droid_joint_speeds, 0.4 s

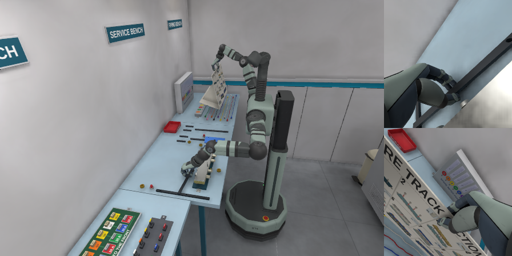R joints 164 21 -15 52 57 -82 -82, 419 -481 385, -25 0 -97, 97 0 -25, 0, tips 13 31 104, 18 41 105, 3 42 105, -11 41 102. L joints 80 97 99 105 50 5 -83, 437 491 15, 4 1 -100, -100 0 -4, 14, tips 12 -25 105, 21 -51 106, 6 -52 105, -8 -37 47. Torso joints 671. Base. Camera 126 1380 842, 25 -84 -48, -96 -26 -6

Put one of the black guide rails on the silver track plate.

[0.00, 0.00, 0.00, 0.00, 0.00, 0.00, 0.00, 1.00, 0.000, 0.000, 0.000, 0.000, 0.000, 0.000, 0.000, 0.000, 0.000, 0.000, 0.000, 0.000, 0.00, -0.01, 0.01, -0.02, 0.02, -0.02, -0.02, 0.73, 0.002, 0.003, -0.001, -0.003, -0.008, 0.000, 0.000, -0.005, 0.000, 0.000, 0.006, 0.018, 0.000, 0.000, 0.000, 0.000]
